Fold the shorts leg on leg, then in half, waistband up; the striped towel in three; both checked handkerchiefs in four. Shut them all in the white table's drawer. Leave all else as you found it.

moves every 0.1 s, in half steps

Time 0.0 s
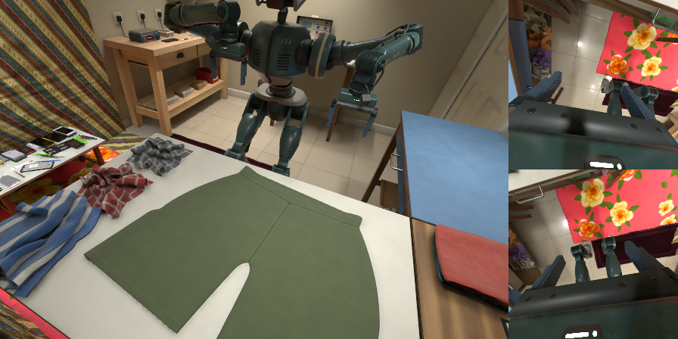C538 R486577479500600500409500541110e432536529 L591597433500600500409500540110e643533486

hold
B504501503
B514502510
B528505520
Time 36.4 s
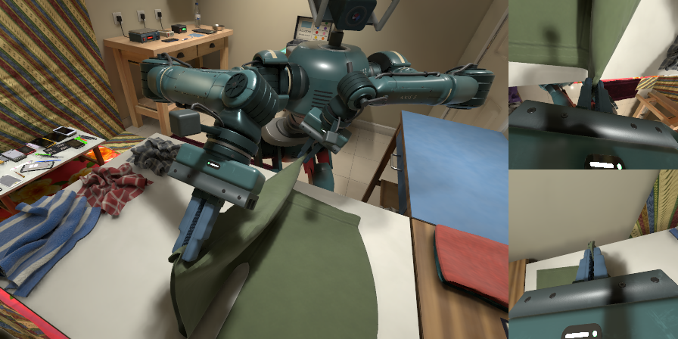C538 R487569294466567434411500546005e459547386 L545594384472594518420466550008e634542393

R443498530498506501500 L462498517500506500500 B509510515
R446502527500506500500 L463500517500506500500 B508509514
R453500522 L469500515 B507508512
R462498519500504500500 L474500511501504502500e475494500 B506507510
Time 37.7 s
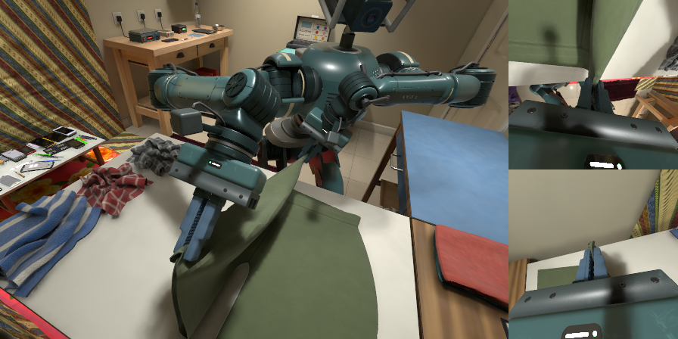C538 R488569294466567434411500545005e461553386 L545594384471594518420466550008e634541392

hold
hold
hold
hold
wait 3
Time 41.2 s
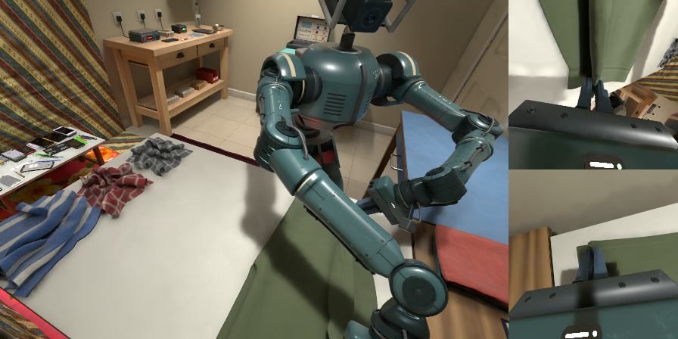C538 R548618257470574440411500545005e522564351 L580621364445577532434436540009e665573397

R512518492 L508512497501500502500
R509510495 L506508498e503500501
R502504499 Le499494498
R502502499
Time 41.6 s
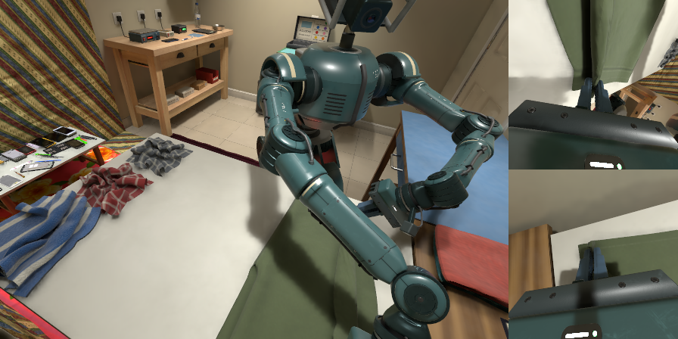C538 R549620257470574440411500545005e525566351 L581622363445577533434436540009e665573397

hold
hold
hold
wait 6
R502502499 L502502499501500502500
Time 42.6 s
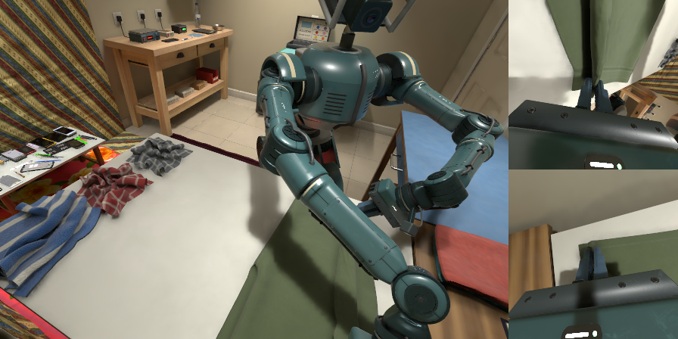C538 R549620257470574440411500545005e526566351 L581622363445577533434436540009e665573397

R501508497 L504504499
R505512496 L505506496503500503500
R505514496 L503506497503500503500
R506512498 L504506499503500503500
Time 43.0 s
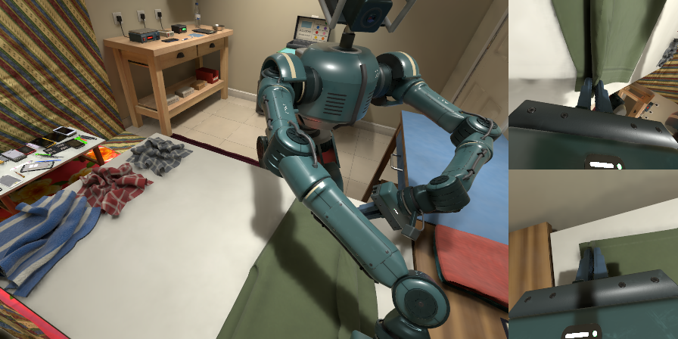C538 R550622256470574440411500545005e528567351 L582624363443575534436434539008e665574398

R504512499 L504504499
L503502497501500502500
hold
L500500500
hold
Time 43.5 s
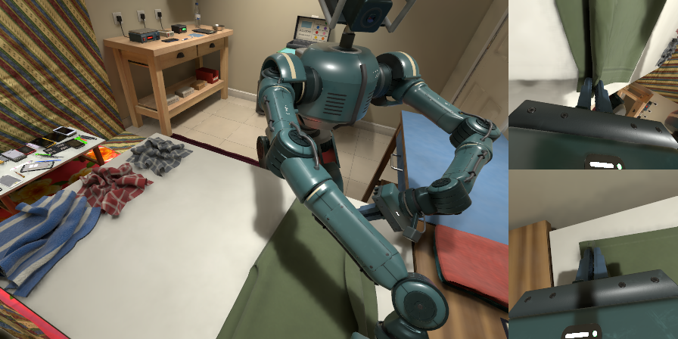C538 R550623256470574440411500545005e529568352 L582624362442574535436433538008e665575398

hold
hold
R499500498500500500497 L500500500500500500504
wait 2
R500500500500500500508
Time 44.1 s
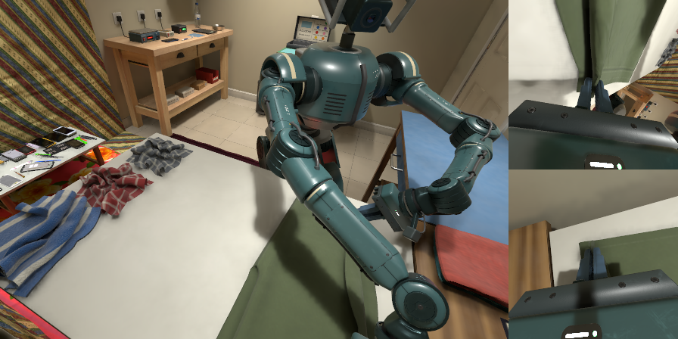C538 R550623256470574440411500545004e529568352 L582624362442574535436433538009e665575398

R500500500500500500510 L500500500500500500510
R502500499500500500505
L500498500500500500491
hold
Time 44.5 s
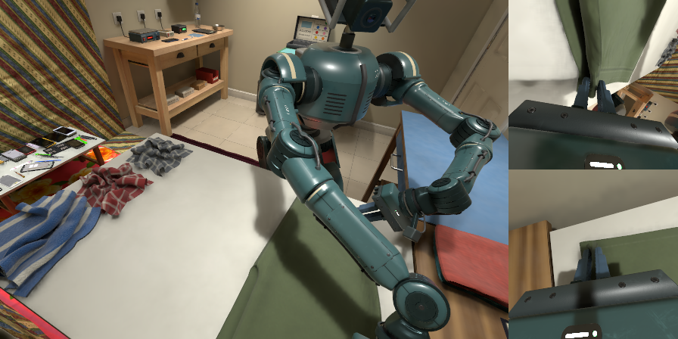C538 R551623256470574440411500545009e529568352 L582624362442574535436433538011e666575398

hold
hold
R499500498500500500510 L500500500500500500510
hold
R502498499500500500521 L502496499500500500516
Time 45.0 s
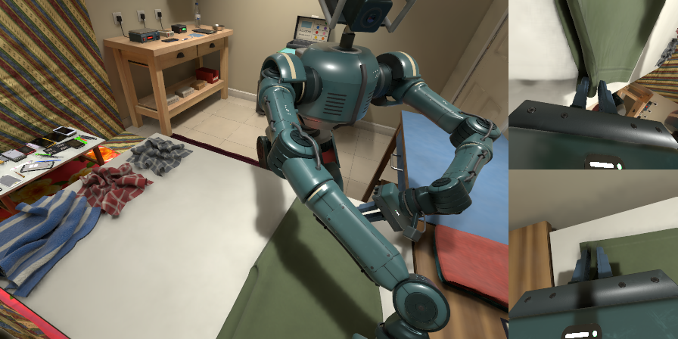C538 R550623255470574440411500545019e530568352 L582624362442574535436433538019e665575398

R504496499 L504492499
R506494498500500500509 L505490496500500500509
R506490498 L507488496497500497500
R508482497500500500507 L513484494496500493507
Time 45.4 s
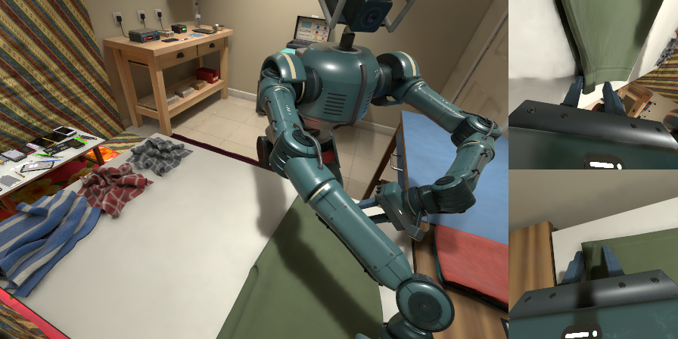C538 R551623255470574440411500545037e531568352 L583622362443574534436433538037e666574398

R508472497 L518480492495500491500
R508466497500500500506 L521476489496500493506
R506462498 L525474487496500493500
R504460499 L525472487495500491500
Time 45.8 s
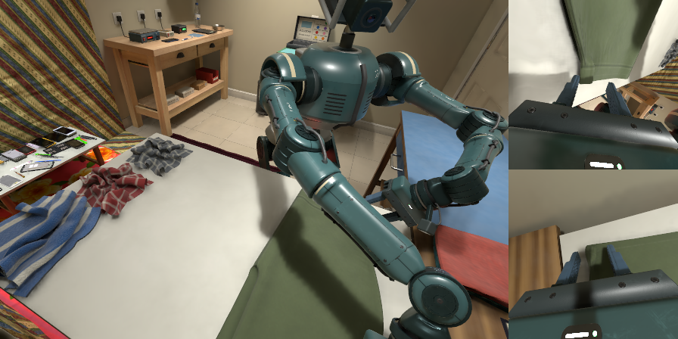C538 R553616255470574440411500545050e532565352 L587617360447579531432439541050e667570398

R503466503504506494500 L526472489496496489500
R499470509508512487500 L525472492496492487500
R497470516511516483500 L526472495495490485500
R493470523511516483500 L527472497493490485500
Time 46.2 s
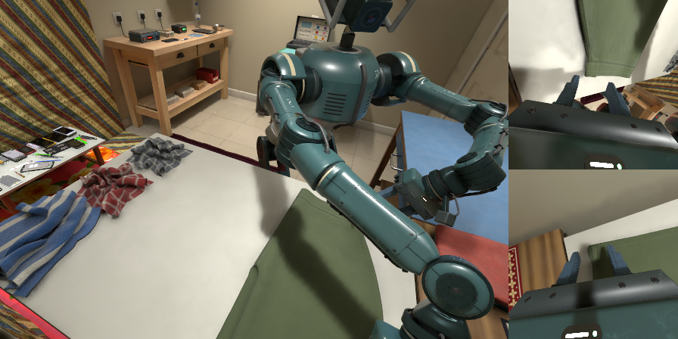C538 R553610256471578445414504550050e532561352 L592612358452584527426445540050e670563399

R493470530511516483500 L527470499493490485500e518460511
R490472539511516482503 L530470502495490485500e517454511
R488472546511516482500 L529470505495490485500e517458513
R484476554511516483500 L532470506495490485500
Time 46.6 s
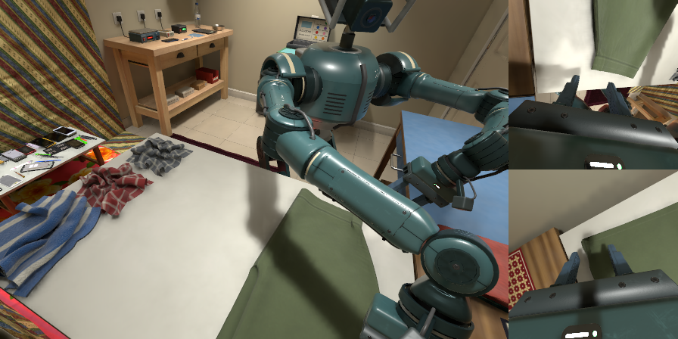C538 R551603264477586455422511561053e523556351 L599606358461590519417457536050e674555401

R485474560511516483500 L532466508495490485500
R483476567511518483500 L534468512495490485500
R480476572511518482500 L534468514495490485500
R478476579511516482500 L537466515493490485500
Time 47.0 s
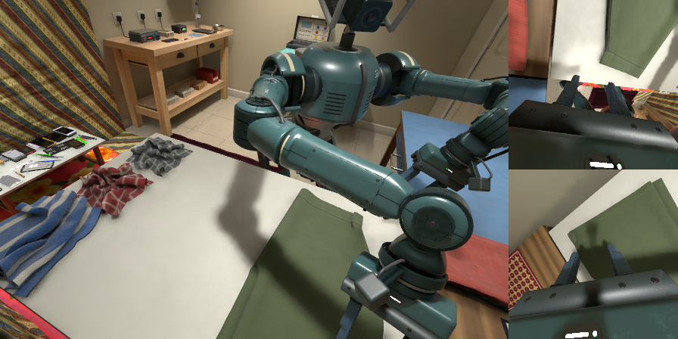C538 R548597278483592464432515571053e508553354 L606599360470595512411468531050e678548405

R476478584513516483500 L537466515495490485500
R476478586513516483500 L537466517496492487500
R476480580512514485500 L535470516496492489500
R478484571508512487503 L529474516496492489500
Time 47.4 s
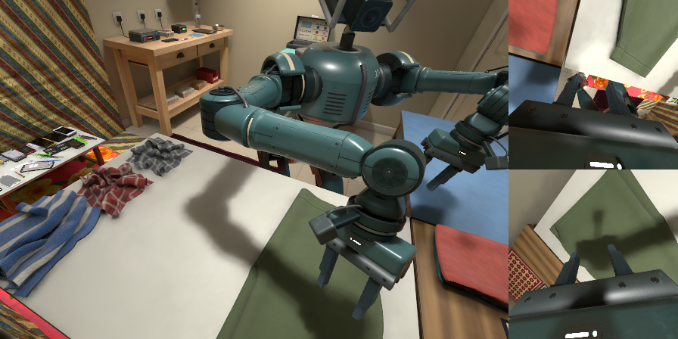C538 R544593293490595472441517579053e493552359 L613592363478597507406477527050e682542410

R486490551508510491500 L520480510497494491500
R490496533506506494500 L513488506
R495498516 L508494504
L503498501500500500500
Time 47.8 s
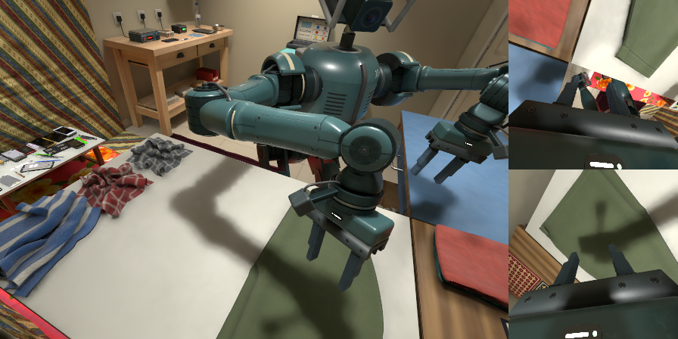C538 R541591303494597476446517582056e487552362 L617589365483598504404482524050e683539412

hold
hold
hold
R504500505500502500500
R506500511500506500500
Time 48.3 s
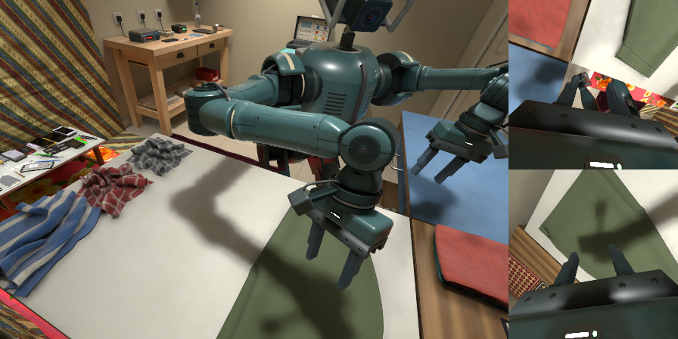C538 R541591303494597477447517583056e487552362 L617589365483598504404482524050e683539412

R509500520501510497500
R514502529501514497500
R520504542503518497500
R526504552503522497500
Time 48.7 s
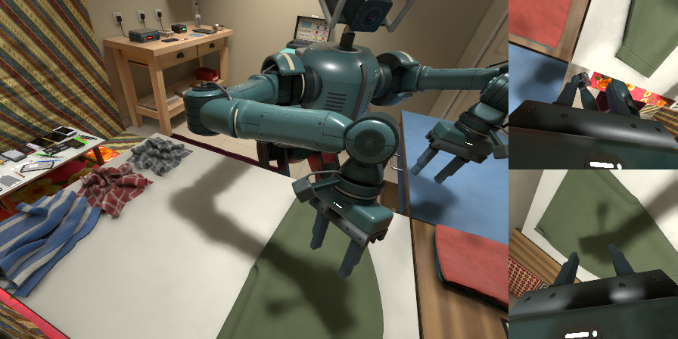C538 R543591308494597478453517587056e486553362 L617589365483598504404482524050e683539412

R528506562503528497500
R529508568505530496503
R533512571505532496500
R534512569504532494500e506494498
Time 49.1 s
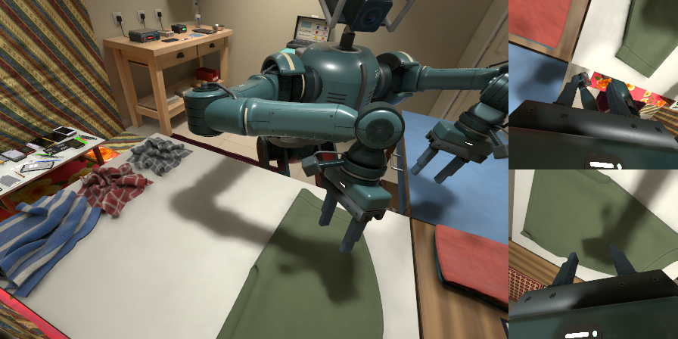C538 R550593323492598482475516595059e487553362 L617589365483598504404482524050e683539412

R532514569504532494500 Le499492503
R531514568504532494500
R531518568505532496500
R531520568505532496500
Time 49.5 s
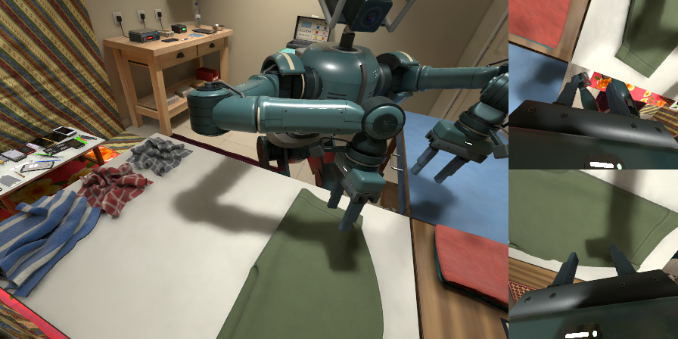C538 R557596337492599486497514599059e489552361 L617589365483598504404482524050e683538412

R531522566504532494500
R531526566503530495500
R530534564503528495500
R528540562503528495500
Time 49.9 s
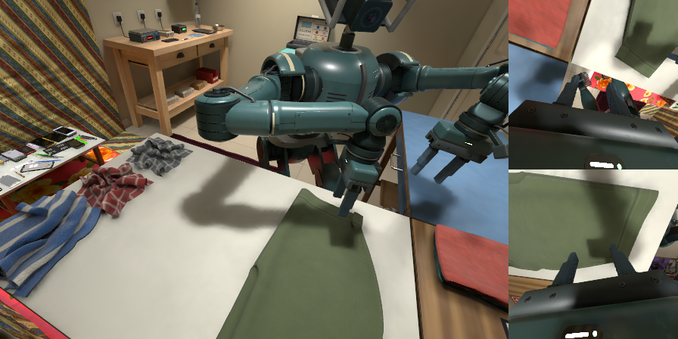C538 R563602350493599490519512597059e493554359 L617589365483598504404482524050e683538412

R527544561501528496500
R527548561501528496500
R525548555501524496500
R522544547501522496500
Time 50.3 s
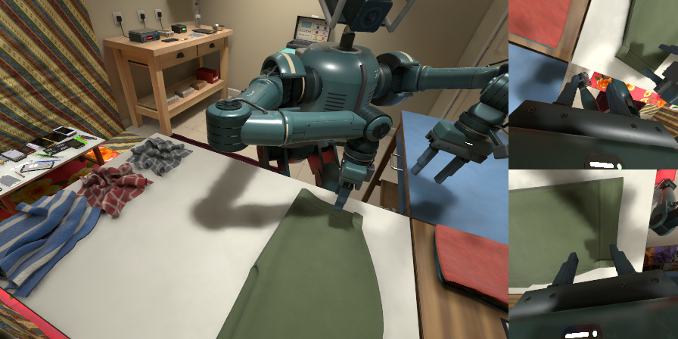C538 R569611363494599491538510592059e498558357 L617589365483598504404482524050e683538412

R517538538501518496500
R515530531501514497500
R509520520501510497500
R506512513501506497500
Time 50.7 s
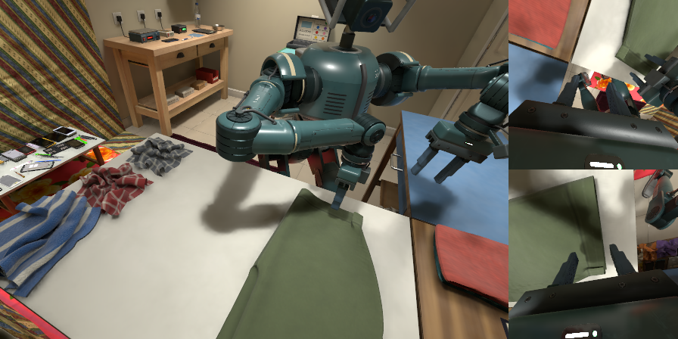C538 R572618369495600492548509587059e502561355 L617589365483598504404482524050e683538412

hold
hold
hold
R499504498
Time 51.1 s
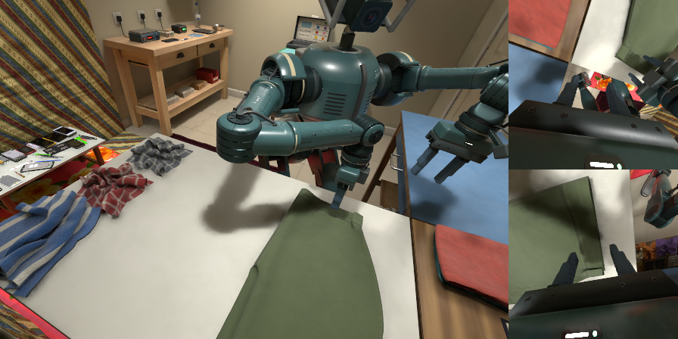C538 R572619370496600492549508587059e502562355 L617589365483598504404482524050e683538412

R499510496
R496516495
R496520493
R498522494
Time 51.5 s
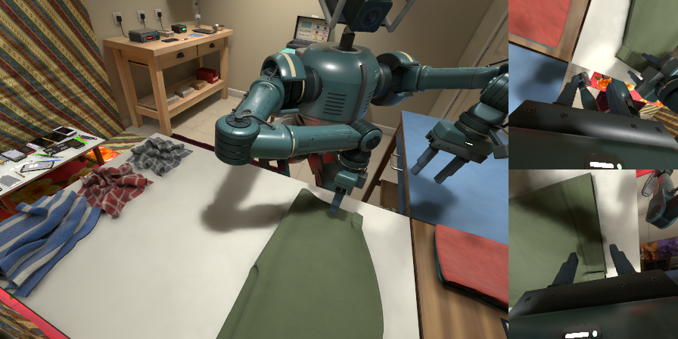C538 R572621369496600493549509587059e501563355 L617589365483598504404482524050e683538412

R499522496
R499522498
R499518498
R500516500
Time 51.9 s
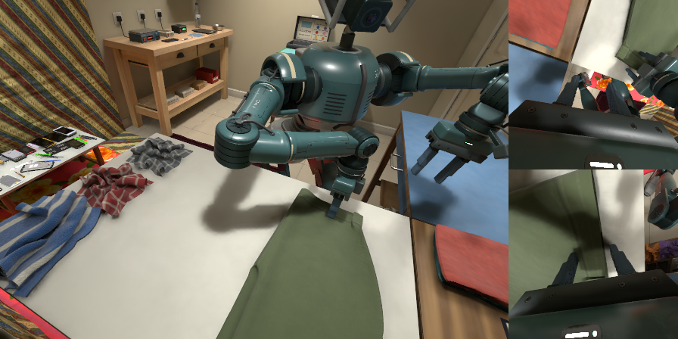C538 R571626368496600493549508587059e501566355 L617589365483598504404482524050e683538412

R500514500
R500510500
R500506500
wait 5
R500506500502500499500
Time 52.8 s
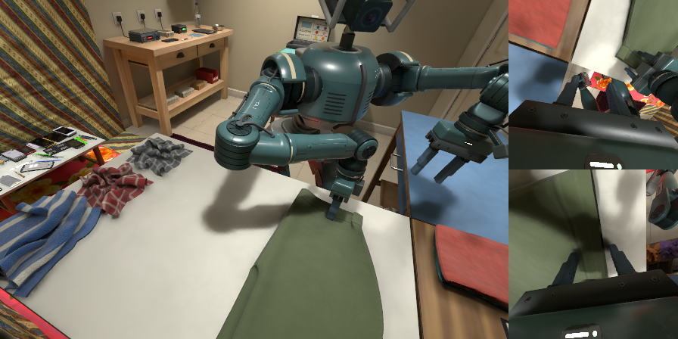C538 R571628368496600492549509587059e501567355 L617589365483598504404482524050e683538412

R499506498504500499497
hold
R499506496500500500496
R499506496500500500496
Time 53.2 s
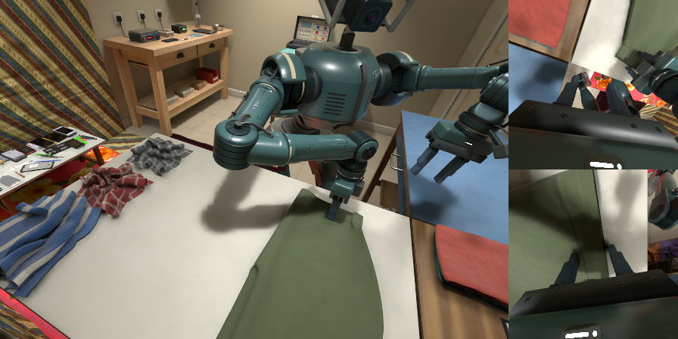C538 R571628368496600493549508587054e501567356 L617589365483598504404482524050e683538412

R499506496502500499496
R499506496502500499496
R499506496500500500496
R499506496500500500496
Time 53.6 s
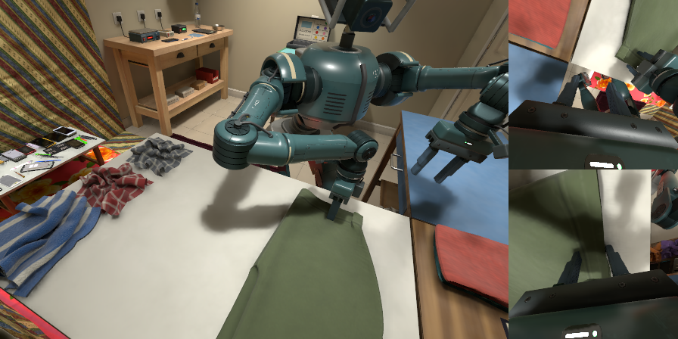C538 R571628367496600493549509587046e500567356 L617589365483598504404482524050e683538412

R497506499500500500496
R497506497500500500496
R497506497500498500496
R499506496498498501496
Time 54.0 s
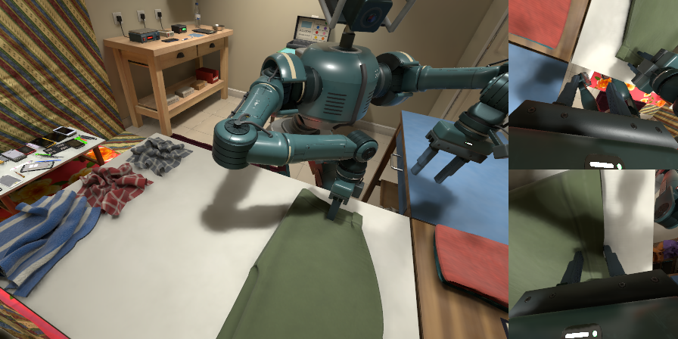C538 R570628366495599491549510586039e500566356 L617589365483598504404482524050e683538412

R499506496498500501496
R499506496498500501496
R497506497499500503496
R497506497499500503496
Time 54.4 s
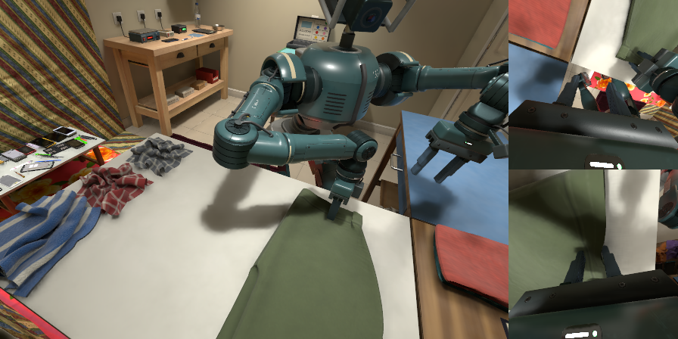C538 R570628365494599489549513586031e500566356 L617589365483598504404482524050e683538412

R497506497498500501496
R497506497498500501500
R497506497497500503496e506496498
R496506493493500504500e509492497
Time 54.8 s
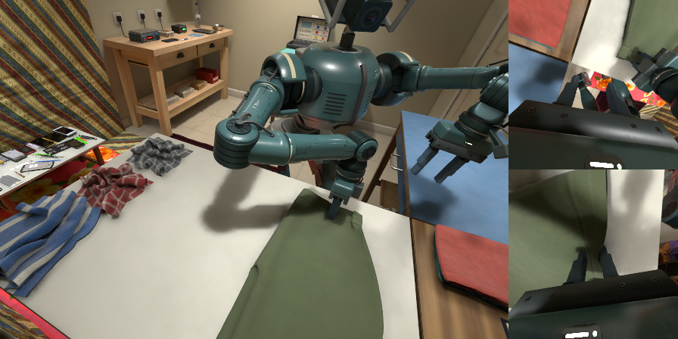C538 R570628365493599487549515586025e501566355 L617589365483598504404482524050e683538412

R495506491489500506496
hold
R495508491497500503496
hold
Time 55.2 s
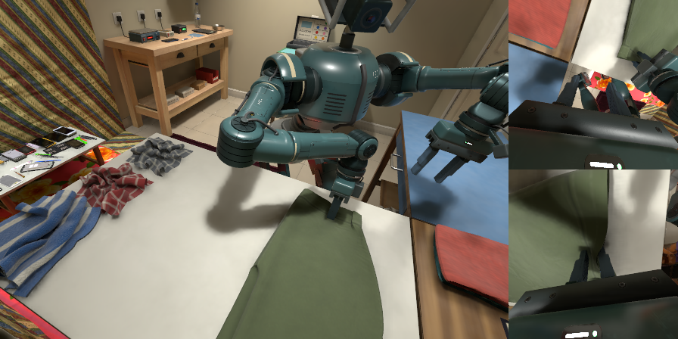C538 R569627364490598483548520585019e503565355 L617589365483598504404482524050e683538412

R496508495498500501496
hold
R497506497498500501496
hold
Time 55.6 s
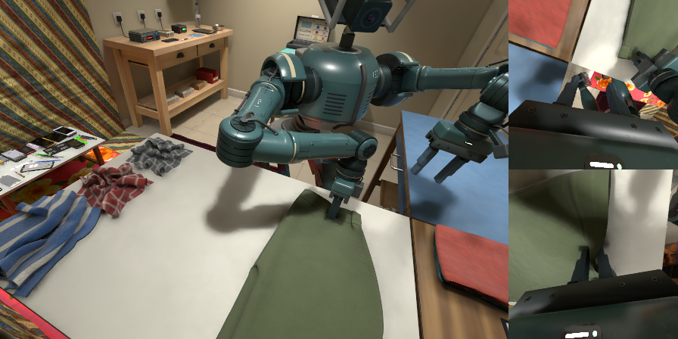C538 R569628364491598482548520585015e502565355 L617589365483598504404482524050e683538412

R499506498501500502496
hold
R497508499500500500496
hold
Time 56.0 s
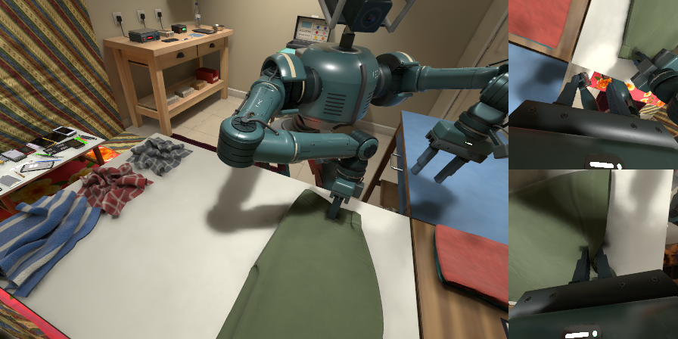C538 R569627364490598482548521585013e503565355 L617589365483598504404482524050e683538412

R497508499500502500497
R497508499501502502506
hold
hold
